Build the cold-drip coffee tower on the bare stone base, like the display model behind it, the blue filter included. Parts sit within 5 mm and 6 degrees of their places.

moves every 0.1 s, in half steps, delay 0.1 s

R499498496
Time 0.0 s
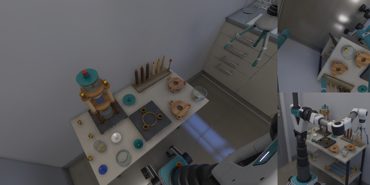C556 R643629400500600500417500444175t500404700i583548700m417548700e697560326

B498500504
B493501514
B485502528
B478504542
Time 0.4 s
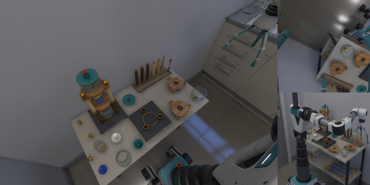C556 R639630400500600500419500441175t500404700i583548700m417548700e696560328

R497494494 B472504555
B467505565
B462504572
B460505576
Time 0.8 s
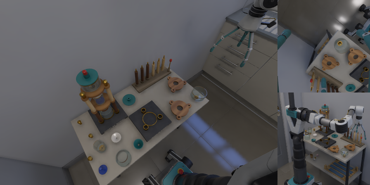C556 R617629398500600500431500428175t500404700i583548700m417548700e687560337

B459504578
B460504577
B462504573
B466504566
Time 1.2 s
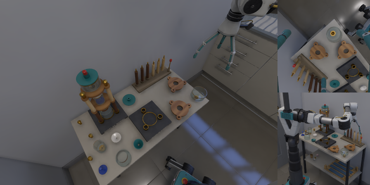C556 R593629390500600500448500414175t500404700i583548700m417548700e674560346

B471504557
B477503545
B484503531
B492501516
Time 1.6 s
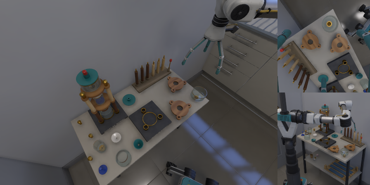C556 R579629382500600500460500408175t500404700i583548700m417548700e665560350

hold
hold
hold
hold
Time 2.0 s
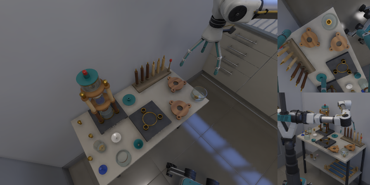C556 R578630382500600500461500408175t500404700i583548700m417548700e665560350

hold
hold
hold
R501496496
R497488492t500506500i495497500m505497500
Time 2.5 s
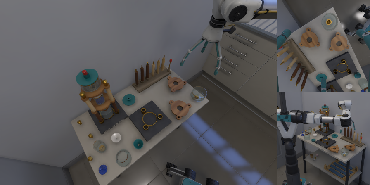C556 R578629382500600500461500408175t500404700i583548700m417548700e665560350

R491482485t500512500i490494500m510494500
R472490468t500512500i490494500m510494500
R454506449t500511500i491495500m509495500
R430526425t500511500i490495500m510495500
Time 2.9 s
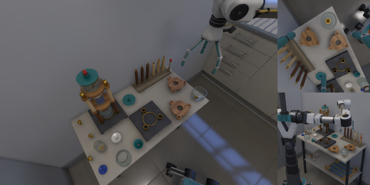C556 R575628379500600500461500408152t500418700i572541700m428541700e663561351

R415540407t500511500i490495500m510495500
R403546397t500511500i491495500m509495500
R400550392t500511500i491494500m509494500
R397550390t500511500i491494500m509494500
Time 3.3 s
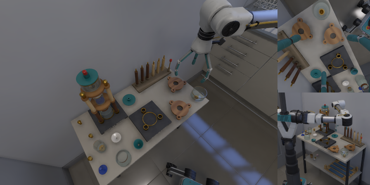C556 R561635365501600500461500408124t500433700i560535700m440535700e652565357

R397550390t500511500i490494500m510494500
R397550390t500511500i490495500m510495500
R397550390t500511500i490494500m510494500
R397550390t500511500i490494500m510494500e381558519
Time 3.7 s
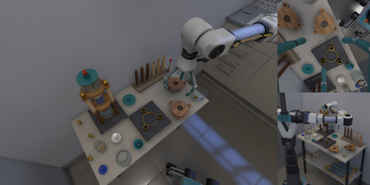C556 R544643348501600500461500408095t500447700i547527700m453527700e634574363

R399550390t500512500i490494500m510494500e374558510
R397548390t500503500i496498500m504498500e370554503
R397550390t500513498i484491497m516491497e371558494
R398550392t500503500i497498500m503498500
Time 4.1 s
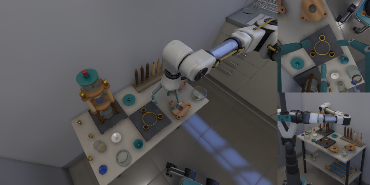C556 R528652332501600500461500408072t500458699i537521699m463521699e613583364

R399550390t500510498i489494498m511494498
R399550390t500496501i505503501m495503501
R399550390
R397550390
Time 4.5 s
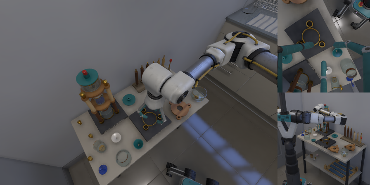C556 R512660315501600500461500408065t500461699i533519699m467519699e591593360

R398550392
R399550390
R400550392
R399550390
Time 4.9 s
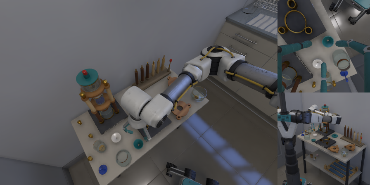C556 R495668299501600500461500408069t500459700i535520699m465520699e571601349

R400548392
R405548399e406526417
R417546409
R439544434
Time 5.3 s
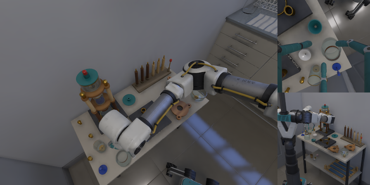C556 R480676283501600500461500408069t500459700i535521699m465521699e554606336

R464540458
R484528480
hold
R500504498500502502500
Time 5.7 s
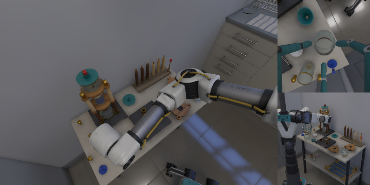C556 R475682278501600500461500408069t500459700i535520699m465521699e550608331

hold
hold
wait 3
R501496496
R501494496
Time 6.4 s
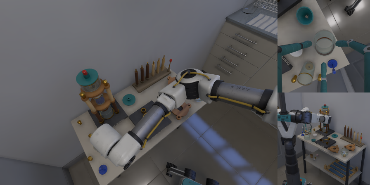C556 R475682279500600500460500408069t500459700i535521699m465521699e551609331

hold
hold
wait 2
R502506498
R503516495
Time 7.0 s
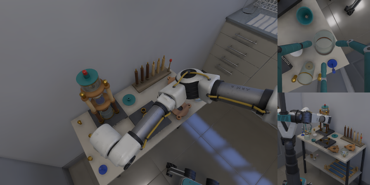C556 R475681278500600500460500408069t500459700i535520699m465521699e550609331

R503534495
R503544495t500503500i498499500m502499500
R502544498t500505500i496498500m504498500
R502536498t500505500
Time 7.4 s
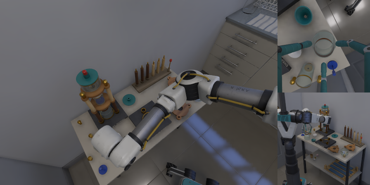C556 R475686278500600500460500408067t500461700i535520699m465520699e551611330

R502522498t500505500i496498500m504498500
Rt500505500i496498500m504498500
Rt500505500i496497500m504498500
Rt500506500i496497500m504497500
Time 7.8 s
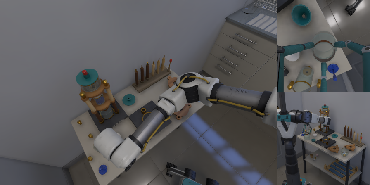C556 R475690278500600500460500408055t500467700i530517699m470518699e551613329

Rt500500499i496497500m504497500
Ri501500500m504497500
Rt500504499i497498499
Rt500513498i488493497m511495497
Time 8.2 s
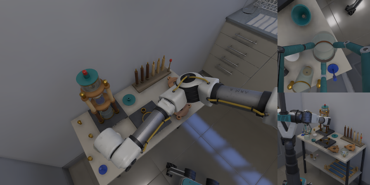C556 R475690278500600500460500408051t500468699i529517699m474515700e552613329

Rt500520496i479488494m518490494
Rt500520495i476485493m522487493
R500496498
R500484498
R502468502m521487493
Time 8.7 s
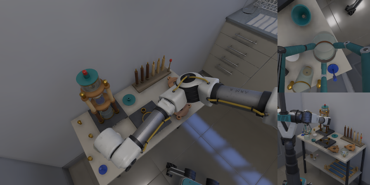C556 R475690278500600500460500408048t500471699i527517699m475515699e551613329

R511446514i477484493
R524432534
R544436567
R563450594
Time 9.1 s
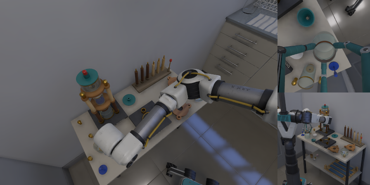C556 R478682282500600500460500408048t500471699i527517699m475515699e554609334

R575462615e593466589
R581470624
R584472627
R584474627
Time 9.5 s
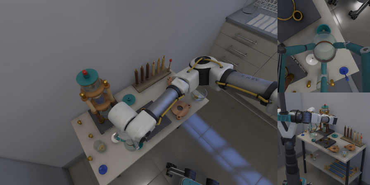C556 R490677301500600500460500408048t500471699i527517699m475515699e570604348

R584474627
R584474627
R581472626
R578476618
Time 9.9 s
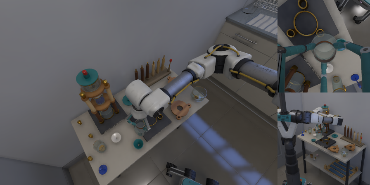C556 R503674321500600500460500408048t500471699i527517699m475515699e588598357

R564492598i478483493
R549512572
R532530543
R516536522
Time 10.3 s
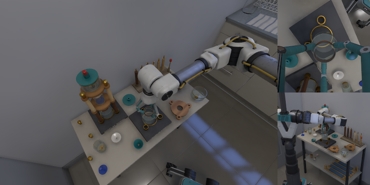C556 R512674335500600500460500408048t500471699i528516699m475515699e600595361

R507528505
hold
hold
R500498498
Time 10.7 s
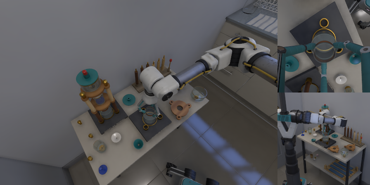C556 R513678336500600500460500408048t500471699i528516699m475515699e601596361

hold
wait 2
R502500498
R504506497e507494503
R504510497500498500500
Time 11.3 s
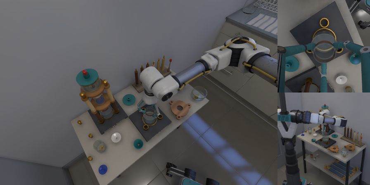C556 R513679336500600500460500408048t500471699i528516699m475515699e601596361

R504512499
R502512498
R502512498
R502512498
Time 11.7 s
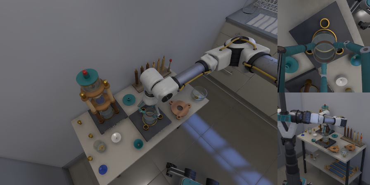C556 R513681336500600500461500408048t500471699i528516699m475515699e601596361

R502512498
R502512498
R502512498
R502508498
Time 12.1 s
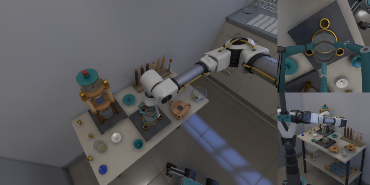C556 R513684336500600500461500408048t500471699i528516699m475515699e601597360

R502504498
hold
R501500496
Rt501517496i477483492m521487493
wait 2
R502500498t500512497i484488495m515491495
Rt500504499i495496499m504497499
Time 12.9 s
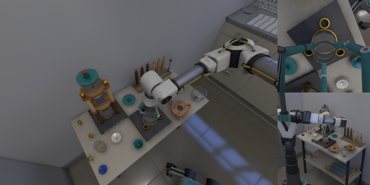C556 R513684336500600500461500408051t500469699i529517699m474516699e600598360

R502498498t500499500i501500500m499500500
Rt500499500i501501500m499501500
Rt500498500i502501500m499501500
R502494498t500498500i502501500m498501500
R502482498t500493500i505503500m494503500
R502468498t500491500i507504500m492504500
R499448494500498500500t500492500i505502500
R496434489500494500500t500498500i501500500m498501500
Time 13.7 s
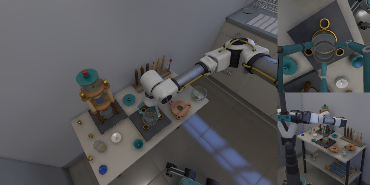C556 R513682336500600500461500408066t500461699i535521699m467520699e601596361

R485438464500488500500t500497500i501500500m497501500
R475454437500482500500
R459482406500474500500
R449508383500470500500
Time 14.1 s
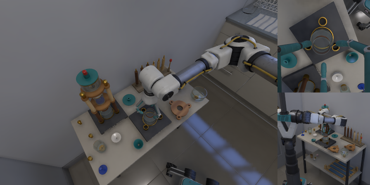C556 R511673331500600500467500406072t500457699i536521699m463521699e596596360

R445528372500466500500
R444542370500464500500e407540456
R447560375500462500500
R452578389500462502500
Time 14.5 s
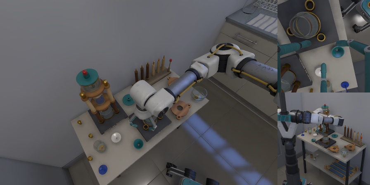C556 R502678312500600500485500401072t500457699i536521699m463521699e581602354

R464598413500462502500
R477606437500464502500
R487594464500472502500
R495570481500480502500
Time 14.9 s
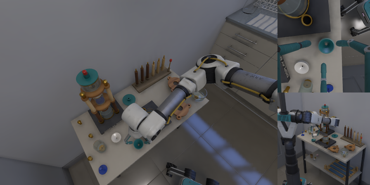C556 R496693299500600500505500400072t500457699i536521699m463521699e573610346

R499542492
hold
R502506498500498500500
hold
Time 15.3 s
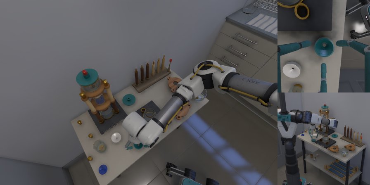C556 R495700297500600500512500401072t500457699i536521699m463521699e572612345

hold
hold
R502504498
R502514498
R502528498
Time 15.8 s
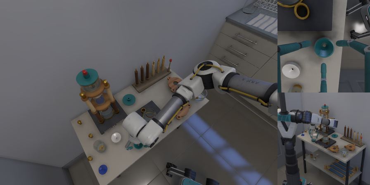C556 R495701297500600500512500401072t500457699i536521699m463521699e572613345

R501540496t500502500i498499500m502499500
R502540498t500505500i496498500m504498500
R501532496
R500520498t500505500i496498500m504498500
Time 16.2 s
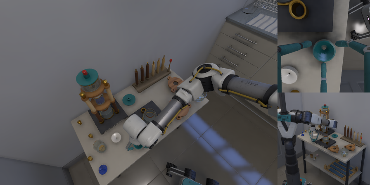C556 R495707297500600500512500401065t500461699i533519699m466519699e573615343

R500508498t500504500i496498500m504498500
Rt500504500i496498500m504498500
Rt500504500i496498500m504498500
Rt500504500i496497500m504498500
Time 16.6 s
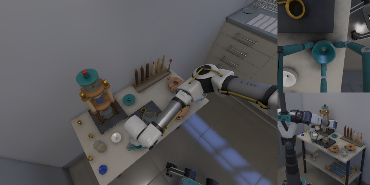C556 R495708297500600500512500401056t500466700i530517700m470517700e572616343

Rt500500501i500499500m500500501
Rt500505499i493496499m507496499
Rt500510498i486492497m513492497
Rt500515496i481490495m518490495
Rt500513497i482490495
R502496498
